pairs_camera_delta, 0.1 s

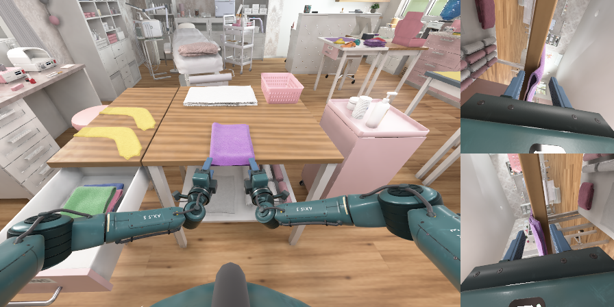R 79 51 688, -15 -61 78, 2 78 62, 50. L -75 49 682, 15 -60 79, -2 -80 -60, 50. Base. Head 0 40. Camera 1280, 0 -77 -64

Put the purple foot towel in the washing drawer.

R: position x=-1 y=-3 z=+4 rotation rx=+0.0 ry=-0.1 rz=+0.0 | L: position x=+0 y=-4 z=+5 rotation rx=+0.0 ry=+0.0 rz=+0.0
